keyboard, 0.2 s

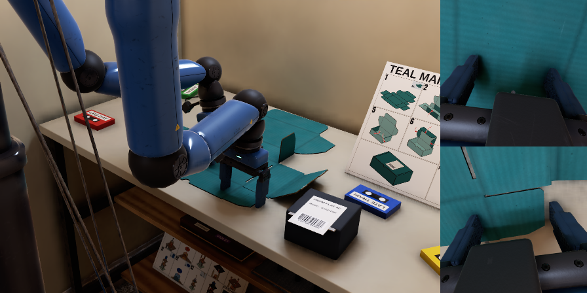R 64 666 1055, -3 100 3, 76 4 -65, 94. L 18 663 1244, 20 97 -17, -66 0 -75, 93. Base. Camera 680, 1 46 89, 100 -2 0

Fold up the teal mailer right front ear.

R> a6 r3 w5
